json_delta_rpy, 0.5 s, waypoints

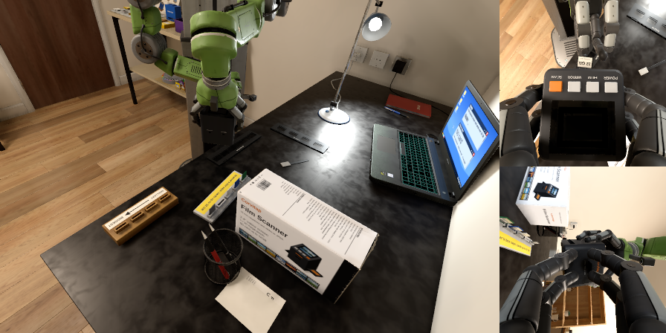R 392 20 932, 99 -10 9, -8 9 99, 13, tips 18 -14 147, 18 14 147, -18 15 146, -18 -14 147. L 470 -15 948, -42 6 -91, 23 97 -4, 79, tips 18 48 146, 18 -47 146, -18 -47 146, -18 48 146. Base. Camera 1058 -51 1303, -73 17 -66, 15 99 8

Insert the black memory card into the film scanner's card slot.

{"right": {"position": {"x": 3.8, "y": -2.2, "z": 4.8}, "rotation": {"roll": 1.9, "pitch": 4.8, "yaw": 0.1}, "index": {"index_x": 0.0, "index_y": -0.2, "index_z": -0.7}, "middle": {"middle_x": 0.0, "middle_y": 0.1, "middle_z": 0.0}, "ring": {"ring_x": 0.0, "ring_y": 0.6, "ring_z": -0.4}}, "left": {"position": {"x": 0.1, "y": 0.5, "z": 1.4}, "rotation": {"roll": 0.0, "pitch": -0.1, "yaw": 0.0}, "grip": 0.51, "thumb": {"thumb_x": 0.1, "thumb_y": -40.7, "thumb_z": -9.7}, "index": {"index_x": 0.0, "index_y": 57.4, "index_z": -20.7}, "middle": {"middle_x": 0.0, "middle_y": 57.8, "middle_z": -20.7}, "ring": {"ring_x": 0.0, "ring_y": -58.7, "ring_z": -19.9}}, "base": {"forward": 0.0, "left": -0.2, "turn_left": 0.0}}
